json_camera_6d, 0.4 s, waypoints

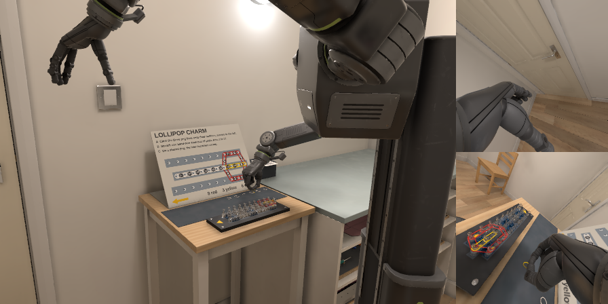R 97 146 1195, 2 98 18, -84 12 -53, 0, tips 15 35 92, 16 44 93, 5 38 53, -8 36 47, -18 35 42. L -281 -144 620, -1 97 23, 100 3 -7, 81, tips 13 10 103, 18 -89 104, 3 -89 105, -11 -90 102, -24 -88 86. Base. Camera 466, 1 -97 -23
{"right": {"position": [0.097, 0.146, 1.195], "rotation": [0.545, 0.139, -0.827, -0.838, 0.116, -0.533], "gripper": 0.000, "thumb": [0.015, 0.035, 0.092], "index": [0.016, 0.044, 0.093], "middle": [0.005, 0.038, 0.053], "ring": [-0.008, 0.036, 0.047], "little": [-0.018, 0.035, 0.042]}, "left": {"position": [-0.281, -0.144, 0.620], "rotation": [0.079, -0.226, 0.971, 0.997, 0.027, -0.075], "gripper": 0.081, "thumb": [0.013, 0.010, 0.103], "index": [0.018, -0.089, 0.104], "middle": [0.003, -0.089, 0.105], "ring": [-0.011, -0.090, 0.102], "little": [-0.024, -0.088, 0.086]}, "base": [0.000, 0.000, 0.000]}

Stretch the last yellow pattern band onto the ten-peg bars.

{"right": {"position": [0.100, 0.144, 1.134], "rotation": [0.566, 0.170, -0.807, -0.825, 0.117, -0.554], "gripper": 0.000, "thumb": [0.015, 0.043, 0.087], "index": [0.017, 0.037, 0.088], "middle": [0.005, 0.038, 0.052], "ring": [-0.008, 0.036, 0.047], "little": [-0.018, 0.035, 0.042]}, "left": {"position": [-0.281, -0.144, 0.619], "rotation": [0.079, -0.226, 0.971, 0.997, 0.027, -0.075], "gripper": 0.081, "thumb": [0.013, 0.010, 0.103], "index": [0.018, -0.089, 0.104], "middle": [0.003, -0.089, 0.105], "ring": [-0.011, -0.090, 0.102], "little": [-0.024, -0.088, 0.086]}, "base": [0.000, 0.000, 0.000]}
